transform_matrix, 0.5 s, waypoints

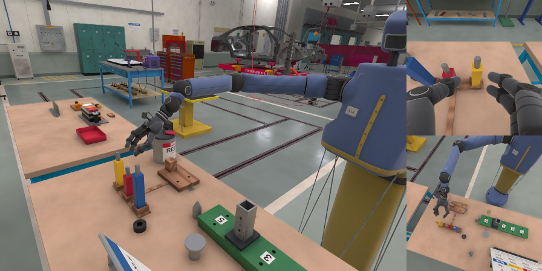R 1177 -298 189, 72 20 -67, 25 -97 -2, 54, tips 0 -39 177, 15 37 178, -15 38 178. Base. Camera 1261 672 657, -36 -85 -39, -93 38 5
matrix: 0.653 0.247 0.716 1.177 0.151 -0.969 0.196 -0.298 0.742 -0.020 -0.670 0.189; gripper: 0.054; thumb: 0.000 -0.039 0.177; index: 0.015 0.037 0.178; middle: -0.015 0.038 0.178
base: 0.000 0.000 0.000

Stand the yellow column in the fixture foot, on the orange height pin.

matrix: 0.665 0.330 0.670 1.206 0.228 -0.944 0.238 -0.300 0.711 -0.005 -0.703 0.170
base: 0.000 0.000 -0.001
